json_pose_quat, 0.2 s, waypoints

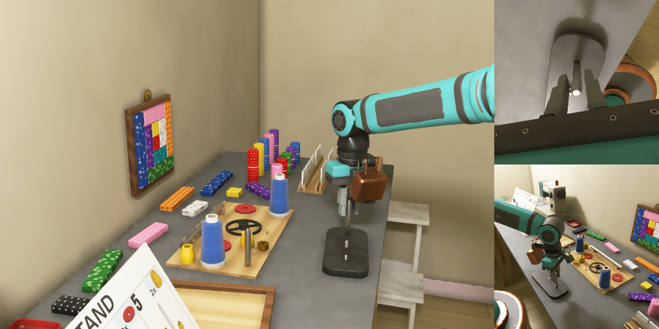R 484 -212 86, 0 0 -100, -65 -76 0, 23. Base. Camera 30 867 572, 54 -78 -31, -82 -57 0
{"arm": {"position": [0.484, -0.212, 0.086], "rotation": [0.000, -0.938, 0.346, 0.000], "gripper": 0.023}, "base": [0.000, 0.000, 0.000]}

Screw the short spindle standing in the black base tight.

{"arm": {"rotation": [0.000, -0.931, 0.364, 0.000], "gripper": 0.000}}
